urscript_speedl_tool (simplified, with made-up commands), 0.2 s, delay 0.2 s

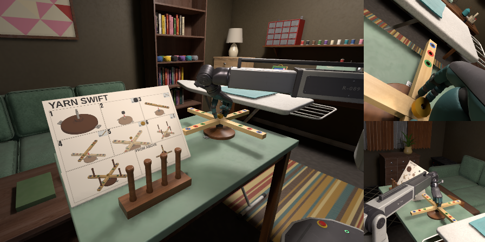R 189 301 877, -1 100 0, 87 0 50, 38, tips 16 22 122, 24 75 123, 6 75 123, -8 29 70, -17 31 60. Base. Camera 400, 0 36 93, 100 0 0

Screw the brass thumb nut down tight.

speedl(in_tool([-0.001, 0.001, 0.001, -0.01, -0.02, -0.31]), a=5)
rq_move(150)
set_thumb([0.000, 0.000, 0.000])
set_index([0.000, 0.000, 0.000])
set_middle([0.000, 0.000, 0.000])
set_ring([0.001, 0.004, 0.014])
set_little([0.000, 0.004, 0.016])
set_base([0.000, 0.000, 0.00])
